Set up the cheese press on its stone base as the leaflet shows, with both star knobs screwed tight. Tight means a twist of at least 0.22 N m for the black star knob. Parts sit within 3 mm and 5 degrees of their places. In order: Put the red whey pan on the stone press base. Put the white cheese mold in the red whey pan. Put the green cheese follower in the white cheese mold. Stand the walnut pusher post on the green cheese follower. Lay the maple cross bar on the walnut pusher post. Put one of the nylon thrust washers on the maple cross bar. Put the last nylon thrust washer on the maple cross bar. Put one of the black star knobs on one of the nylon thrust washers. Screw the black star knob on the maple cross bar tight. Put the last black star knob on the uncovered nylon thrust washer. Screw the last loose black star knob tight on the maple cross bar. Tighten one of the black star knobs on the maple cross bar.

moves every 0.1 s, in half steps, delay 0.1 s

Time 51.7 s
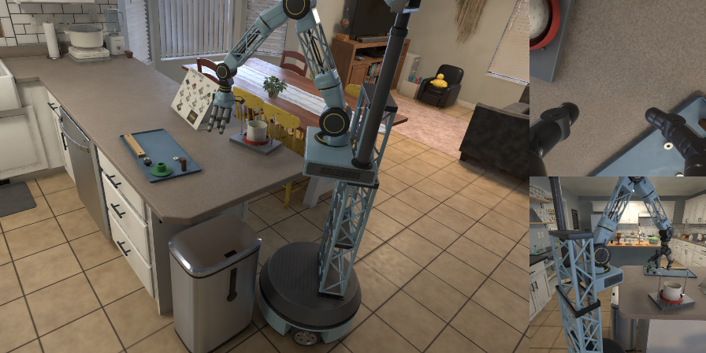C532 R464688668500600500476500403077t500442676i530624657m500543678r470623658e539534637

R407518417t500509500m500496500
R407518417t500510500
R407520417t500511500
R406520415500500500500t500502500i500499501m500495500r500501499
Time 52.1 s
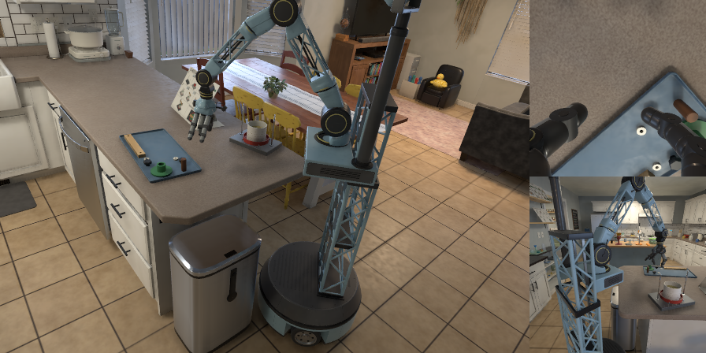C532 R443692650500600500476500403063t500453676i530624657m500539678r470623658e526541631

R406518415t500507499i500495504m500485497r500498501
R407518417t500502500i500501500m500501500r500502498e441546457
R408518419t500503500i500501499m500501500r500503497e443550457
R405520418t500502500i500503498m500508501r500503497e444554458
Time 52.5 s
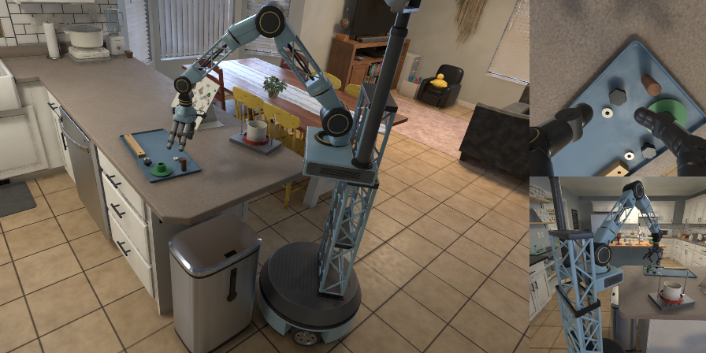C532 R423696632501600500476500403051t500458676i530623658m500533677r470620661e512551622

R407522417r500505496
R411526422r500503497
R432542440
R453554459r500505496
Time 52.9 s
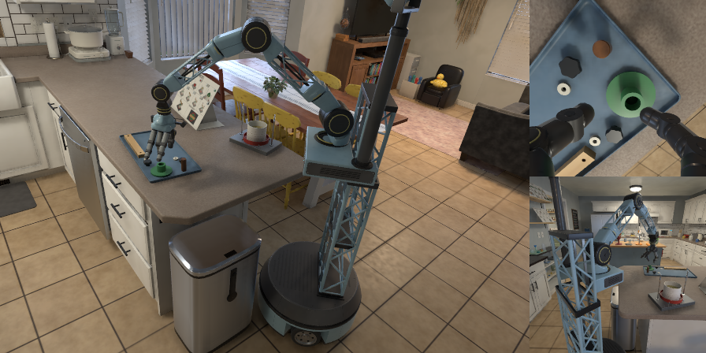C532 R403701615501600500476500403055t500459676i530625657m500538678r470621660e499564613

R477546481r500505496
R494530496
hold
R502502504
